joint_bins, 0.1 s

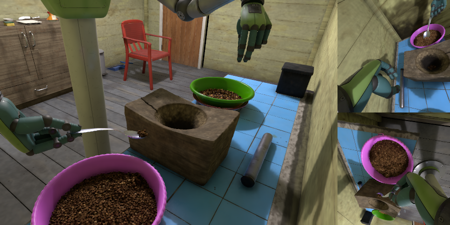R joints 47 32 -32 49 88 -80 96, 662 -247 199, 20 97 -15, -4 -15 -99, 0, tips 16 40 124, 17 51 125, 6 45 63, -10 43 56, -22 42 51. L joints 58 22 -25 61 55 -79 -33, 713 218 306, 1 1 -100, -71 70 0, 23, tips 15 -28 125, 23 -66 126, 6 -66 125, -10 -40 66, -21 -39 59. Camera 1055 -327 448, -67 56 -48, 62 78 4

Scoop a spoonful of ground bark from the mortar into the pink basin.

131 129 122 134 119 128 131 1 128 128 128 128 128 128 128 128 128 128 128 128 128 128 128 128 128 128 128 128 128 128 62 128 128 128 128 128 128 128 128 128 128 128 128 128 128 128
